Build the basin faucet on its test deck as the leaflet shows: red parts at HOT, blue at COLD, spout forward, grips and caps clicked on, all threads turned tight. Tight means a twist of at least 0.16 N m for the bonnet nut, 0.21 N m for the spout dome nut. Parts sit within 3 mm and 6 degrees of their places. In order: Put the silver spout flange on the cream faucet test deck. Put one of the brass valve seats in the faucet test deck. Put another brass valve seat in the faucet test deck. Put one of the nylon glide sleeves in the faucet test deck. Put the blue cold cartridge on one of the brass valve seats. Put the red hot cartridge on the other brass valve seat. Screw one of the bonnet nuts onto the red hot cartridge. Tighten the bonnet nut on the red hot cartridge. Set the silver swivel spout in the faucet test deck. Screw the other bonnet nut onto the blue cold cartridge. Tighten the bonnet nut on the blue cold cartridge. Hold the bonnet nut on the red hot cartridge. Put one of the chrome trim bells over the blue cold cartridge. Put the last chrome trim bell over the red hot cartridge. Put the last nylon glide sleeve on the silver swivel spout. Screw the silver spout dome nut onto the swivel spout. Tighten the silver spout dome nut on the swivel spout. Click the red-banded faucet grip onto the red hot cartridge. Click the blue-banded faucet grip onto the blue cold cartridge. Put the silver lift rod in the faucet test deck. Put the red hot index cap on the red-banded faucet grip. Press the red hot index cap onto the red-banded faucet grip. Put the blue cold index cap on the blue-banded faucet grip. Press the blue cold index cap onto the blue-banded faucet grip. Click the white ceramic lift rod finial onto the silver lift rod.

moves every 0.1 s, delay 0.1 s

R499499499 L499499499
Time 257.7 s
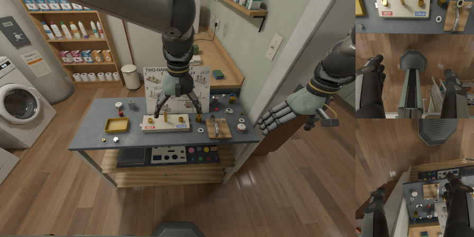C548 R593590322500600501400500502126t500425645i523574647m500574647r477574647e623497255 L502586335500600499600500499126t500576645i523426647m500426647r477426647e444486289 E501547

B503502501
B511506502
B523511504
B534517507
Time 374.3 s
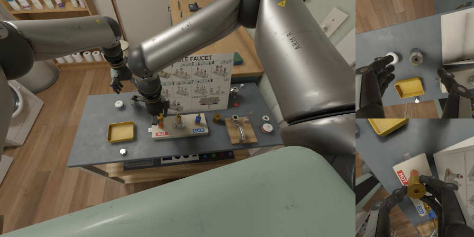C559 R481635333503600508521492598032t500477645i523518645m500527647r477515644e543526333 L440633372500600500598500482090t500558645i523449647m500450647r477449647e425534301 E484558

Lt500492500i500512500m500511500r500512500
R501499499 Lt500491500i500505500m500505500r500505500
Lt500490500i500505500m500505500r500505500
Lt500490500
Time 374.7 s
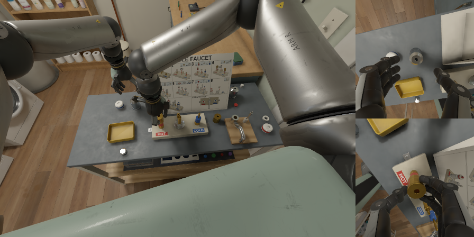C559 R481635334503600508521492597032t500477645i523518645m500527647r477515644e543527333 L440633372500600500598500482072t500550645i523460647m500460647r477460647e425534301 E484558

Lt500495500i500501500m500501500r500501500
Lt500499500i500503500m500502500r500503500
L501499498t500500499i500501500m500501500r500501500
Lt500497500
Lt500496500
Lt500495500
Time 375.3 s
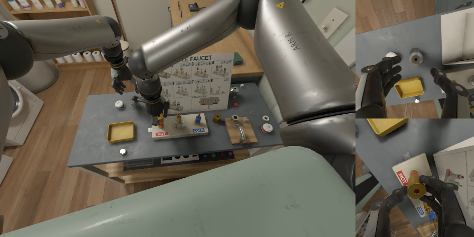C559 R481635334503600508521492597032t500477645i523518645m500527647r477515644e543527333 L440633372500600500598500482063t500544645i523463647m500463647r477463647e425534301 E484558

Li500502500m500502500r500502500
R500500499 Lt500498500i500500499m500500499r500500499
R500502499 Li500499500m500499500r500499500
R500504499 Lt500499500i500499500m500499500r500499500
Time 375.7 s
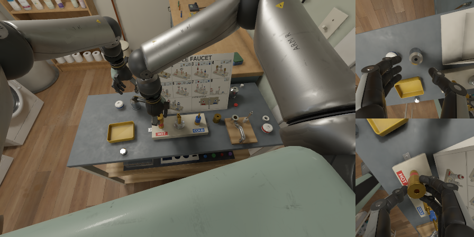C559 R481635334503600508521492597032t500477645i523518645m500527647r477515644e543527333 L440633372500600500598500482058t500539645i523464647m500464647r477464647e425534301 E484558

R500504499
R501504499
R501504499
R500504499
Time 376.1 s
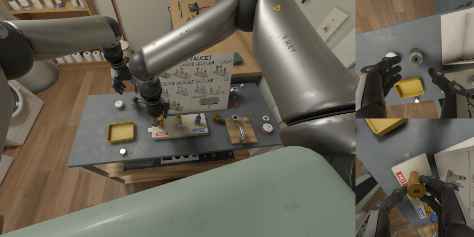C559 R482638334503600508521492597032t500477645i523518645m500527647r477515644e543529333 L440633372500600500598500482058t500539645i523463646m500463647r477463646e425534301 E484558

R500504499
R500504499 L500499498
R500504499
R500504499
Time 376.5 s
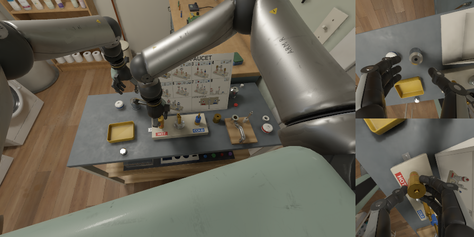C559 R481640334503600508521492597032t500477645i523518645m500527647r477515644e542530333 L440633372500600500598500482058t500539645i523463646m500463647r477463646e425534301 E484558

R500505499e497502500
R501505499
R501504499
R500504499
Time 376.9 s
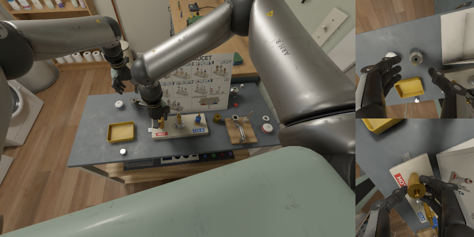C559 R482642334503600508521492597032t500477645i523518645m500527647r477515644e541531333 L440633372500600500598500482058t500539645i523463646m500463647r477463646e425534301 E484558

R500504499
R500504499
R500504499
R500504498
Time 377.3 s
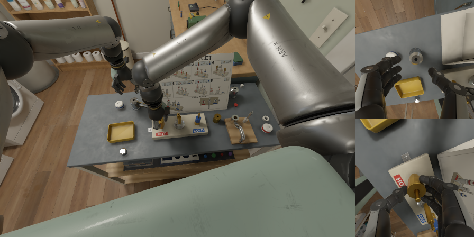C559 R481645334503600508521492597032t500477645i523518645m500527647r477515644e541533334 L440633372500600500598500482058t500539645i523463646m500463647r477463646e425534301 E484558

R501504498
R500499499
hold
hold
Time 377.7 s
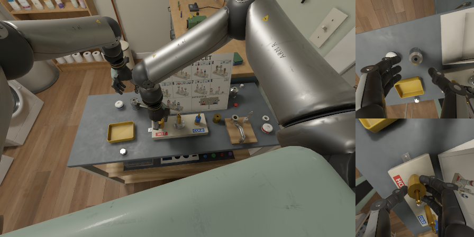C559 R481646334503600508521492597032t500478645i523518646m500527647r477515644e541533334 L440633372500600500598500482058t500539645i523463646m500463647r477463646e425534301 E484558

hold
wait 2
R500499499500517500500
R499499499500535500500
R498499499501546500500
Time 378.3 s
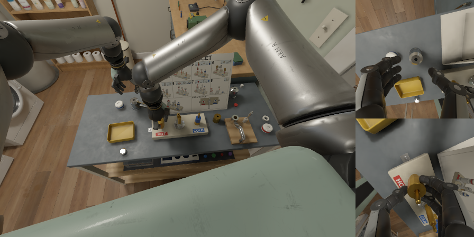C559 R481645334503600507530492595032t500477645i523518646m500527647r477515644e541534334 L440633372500600500598500482058t500539645i523463646m500463647r477463646e425534301 E484558

R498499499501552499500
R498499499500556499500e496514501
R499499500500556500500e497506500
R499499500501556500500e499501500
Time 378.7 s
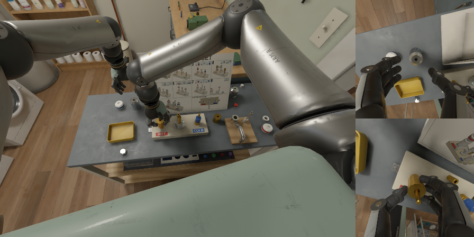C559 R481646334508600503587492549032t500477645i523518646m500527647r477515644e540540334 L440633372500600500598500482058t500539645i523463646m500463647r477463646e425534301 E484558

R499499500501556499500e499500500
R500499500500556499500
R500499501500556500500e507507502
R501499500500556500500e508504502
